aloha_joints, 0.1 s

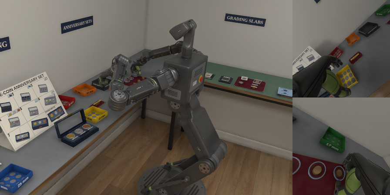R joints 88 51 -108 81 -125 48 -116, 614 -353 26, 2 -1 -100, 96 -26 2, 34, tips 15 13 109, 15 80 110, 6 44 74, -10 41 66, -21 40 60. L joints 59 76 -38 138 70 -90 55, 382 280 202, -1 0 -100, -100 0 1, 77, tips 15 -1 125, 24 -93 125, 6 -93 125, -10 -40 66, -22 -39 60. Torso joints 420. Base. Camera -632 1525 944, 46 -77 -45, -84 -54 6
[1.023, 1.323, -0.659, 2.405, 1.221, -1.567, 0.959, 0.80, 0.015, -0.001, 0.125, 0.024, -0.093, 0.125, 0.006, -0.093, 0.125, -0.010, -0.040, 0.066, -0.022, -0.039, 0.060, 1.539, 0.897, -1.885, 1.411, -2.174, 0.834, -2.023, 0.35, 0.015, 0.013, 0.109, 0.015, 0.080, 0.110, 0.006, 0.044, 0.074, -0.010, 0.041, 0.066, -0.021, 0.040, 0.060, 0.420, 0.000, 0.000, 0.000]

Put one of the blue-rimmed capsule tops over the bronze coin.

[1.023, 1.323, -0.659, 2.405, 1.221, -1.567, 0.959, 0.79, 0.015, -0.001, 0.125, 0.024, -0.092, 0.125, 0.006, -0.093, 0.126, -0.010, -0.040, 0.066, -0.022, -0.039, 0.059, 1.522, 0.891, -1.887, 1.398, -2.185, 0.819, -2.014, 0.35, 0.015, 0.013, 0.109, 0.015, 0.080, 0.110, 0.006, 0.044, 0.073, -0.010, 0.041, 0.066, -0.021, 0.040, 0.060, 0.420, 0.000, 0.000, 0.000]
